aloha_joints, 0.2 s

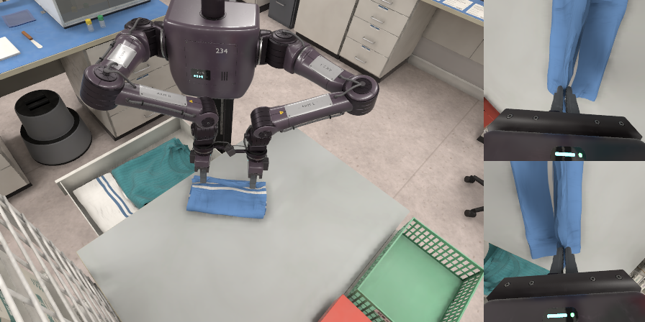R joints 99 9 -115 119 -70 -18 108, 362 -9 892, 27 0 -96, 96 0 27, 4. L joints 94 49 -114 132 -70 -27 79, 372 169 891, 27 0 -96, -96 0 -27, 5. Torso joints 750. Base. Camera 985 83 1816, -61 4 -79, -3 100 7
[1.635, 0.858, -1.989, 2.301, -1.217, -0.480, 1.384, 0.04, 1.731, 0.153, -2.008, 2.073, -1.222, -0.317, 1.892, 0.04, 0.750, 0.000, 0.000, 0.000]

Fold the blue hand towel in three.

[1.587, 0.870, -2.029, 2.351, -1.189, -0.607, 1.405, 0.00, 1.701, 0.096, -2.040, 2.106, -1.238, -0.404, 1.988, 0.06, 0.749, 0.000, 0.000, 0.000]
